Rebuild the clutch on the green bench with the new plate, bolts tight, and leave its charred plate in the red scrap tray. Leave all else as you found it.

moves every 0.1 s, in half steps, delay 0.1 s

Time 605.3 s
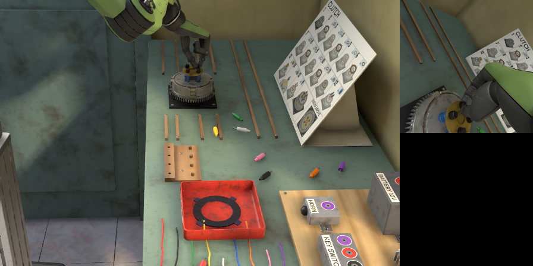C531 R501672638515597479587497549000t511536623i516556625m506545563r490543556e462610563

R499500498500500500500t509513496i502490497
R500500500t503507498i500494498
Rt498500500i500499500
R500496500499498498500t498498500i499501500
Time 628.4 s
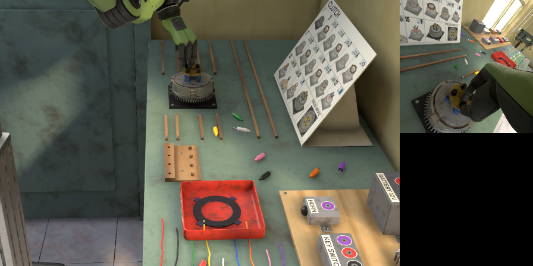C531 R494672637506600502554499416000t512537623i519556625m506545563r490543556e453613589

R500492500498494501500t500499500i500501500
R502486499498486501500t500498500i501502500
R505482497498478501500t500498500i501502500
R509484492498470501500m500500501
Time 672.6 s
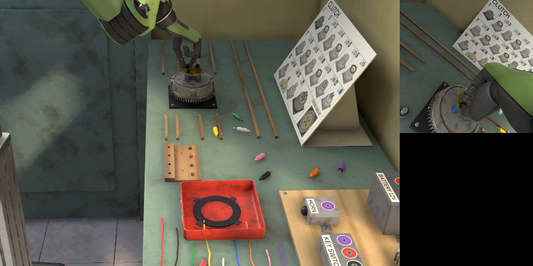C531 R494672637501600495600499500000t510536624i517556625m506544569r490540561e459613566

R499502496508556502500t509516495m500500497r500501497
R499502496504534502500m500500497
R499502496500514500500
Rt506515495m500500497r500501498
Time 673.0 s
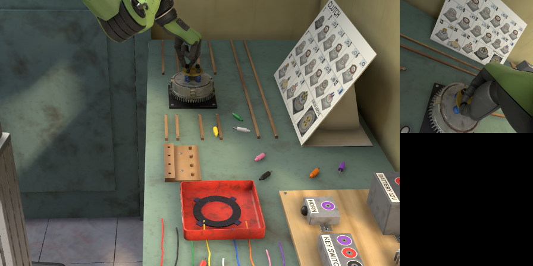C531 R494672638499600499597501474000t515536624i517556625m506544566r490541558e457614571

R498502494500502500500
hold
Ri500489496m500501498r500501499
Rt503511496i500491497m500501499
Rt501504499i500497499
Rt500499500i501500500m500499501r500499501
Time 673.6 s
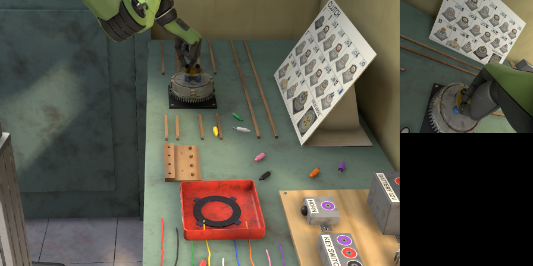C531 R494672638499600499596501473000t515536624i516557625m506545563r490543556e457614571

Rt500498500i501502500
Rt500497500i500503500
R499502498
Ri500502500
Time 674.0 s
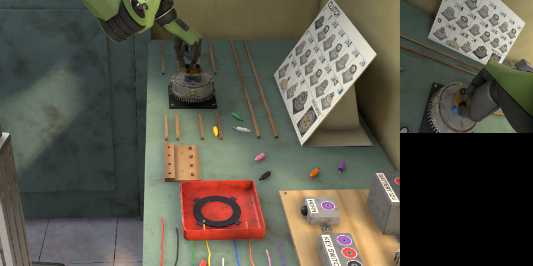C531 R494672637499600499596500473003t515533625i517558625m506544564r490542557e457614571

Ri500502500
R500500500
R500496500i500502501
R500490500499500498500i500502501
R500482500m500500502r500499502
R499476498498500497500t500499500i499500500m500500506r500499505
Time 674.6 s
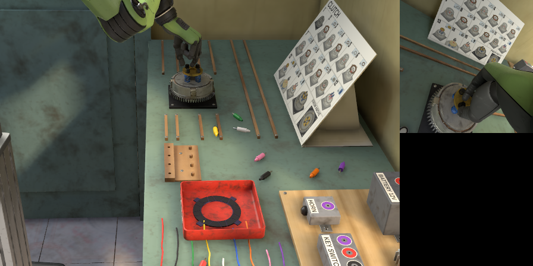C531 R494670637500600499596500473005t515532624i517561626m506544564r490542557e457614571

R500478493498496497500m500499507r500499506
R499482484495492496500i499501500m500500504r500499506
R499490471492486496500i499501500m500500502
R500496461489482495500m500500502
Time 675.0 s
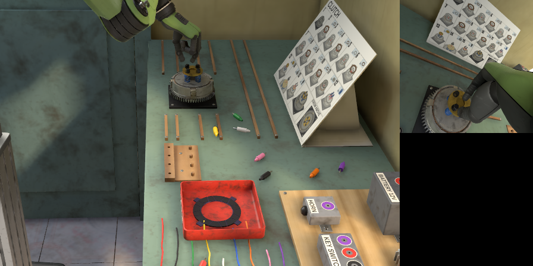C531 R494666634503600495598496479006t515531624i516562626m506543570r490540565e460612567

R502500460489482495500m500500502r500500501
R499500467492484496500m500500502
R499500481496490498500m500500502
Rm500500502
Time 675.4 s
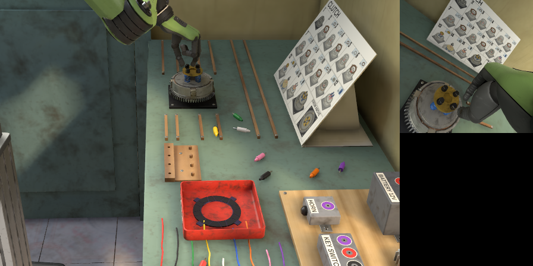C531 R494666627506599490599493489006t515531624i516562626m506543572r490540566e462610561

R500500500
hold
R500500500498498501500
R503500501496490501500
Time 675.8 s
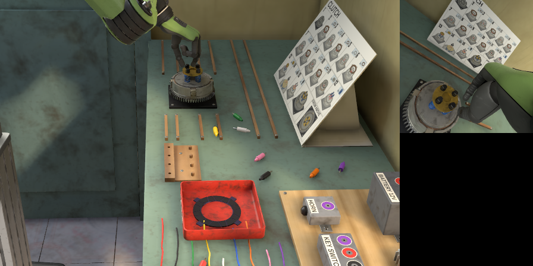C531 R494666627507599490599492490006t515531624i516562626m506543574r490540566e462610560

R506500505493478500500
R512502506488464501500
R517502510484450499500
R521502512479436498500
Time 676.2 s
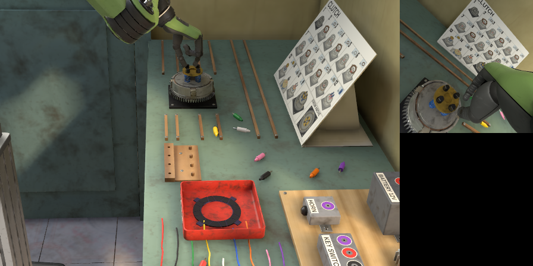C531 R497666628510598484599493515006t515531624i516562626m506543574r490540566e464608558

R521504517477428494500
R519510514478434493500
R515514511482446495500
R508518504489468498500
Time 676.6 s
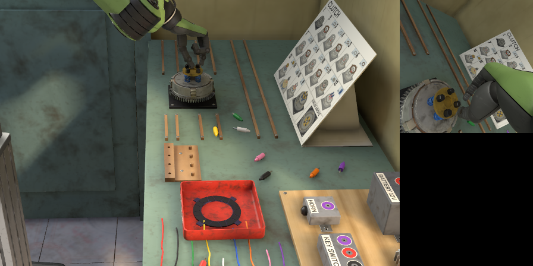C531 R501668630523594476581495558006t515531624i516562626m506543574r490540566e467605555

R504518502
R500516500501498502500
R498510501501500502500
R499506498
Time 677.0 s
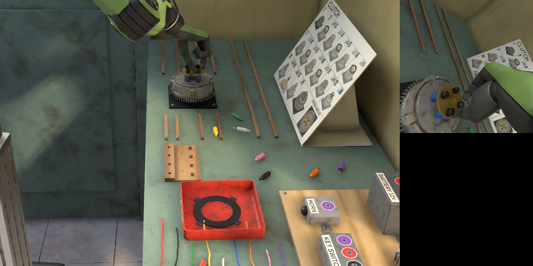C531 R502671630524594476578496563006t515532624i516562626m506543574r490540566e466606555

hold
hold
Rt500505500i500495500
hold
Ri500495500
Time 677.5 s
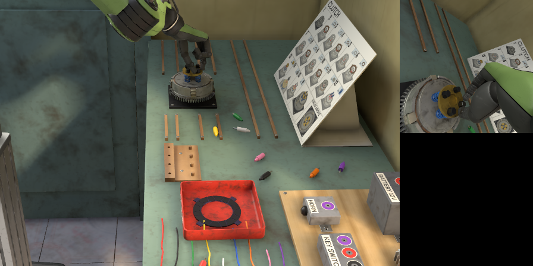C531 R502671630524594476578496563005t514532624i516561626m506543574r490540566e466606555

R503502501500504500500t501508497i501492497m500500499
R506502501501514502500t503516495i503484494m500500497r500500497
R504502499505528504500t502517493i503482492
R504500499509546506500t503518493i503483493m500500497r500500497
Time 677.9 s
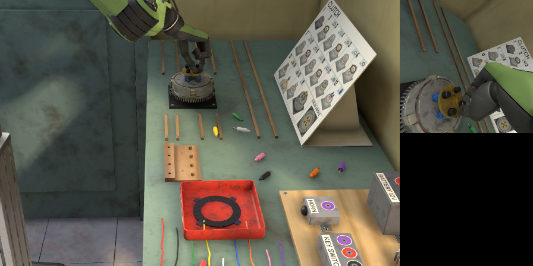C531 R502672631521594475582497557000t514536624i516556625m506543572r490540564e465607557

R506502498512560506500t504520492i503482492m500500497r500500497
R505500497515566504500t505521492i504481492m500500497
R504500495516568501500t506522491i504481491m500500497r500500497
R504500495517568500500m500500497r500501497
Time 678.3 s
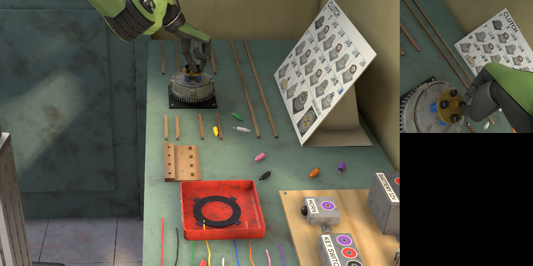C531 R502672631510597477597496525000t512536623i516556625m506544569r490540561e463609563

R501502494518568497500t507521492i502482492m500500497
R500500493518562495500t508520493i503483493m500500497r500501498
R498500494515554494500
R501502497509532496500t509518493m500501498r500501498
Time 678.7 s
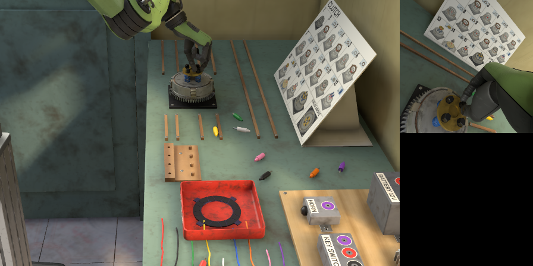C531 R502672630502599487597495478000t511538623i520556625m506544565r490541558e460611570

R501502497503514498500t509518493i502483493
Rt510517494i503485494m500501499r500501499
R498500497500500500500m500501499r500501499
Rt510516494i503486494
